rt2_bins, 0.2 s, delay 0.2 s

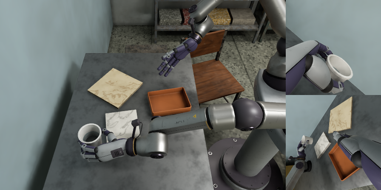R 539 -37 977, 1 99 -13, 78 -9 -62, 34, tips 61 114 82, 33 159 105, 6 170 111, -22 160 106. L 866 306 912, 74 -58 -33, -64 -76 -9, 69, tips 16 -10 137, 27 -96 138, 5 -94 138, -15 -90 134. Camera 627 720 1637, 7 -66 -75, -100 -8 -2

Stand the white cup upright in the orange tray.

0 128 128 128 128 128 128 173 128 128 128 128 128 128 128 128 128 128 128 128 119 120 129 128 128 118 124 128 128 128 128 128 128 128 128 128 128 128 128
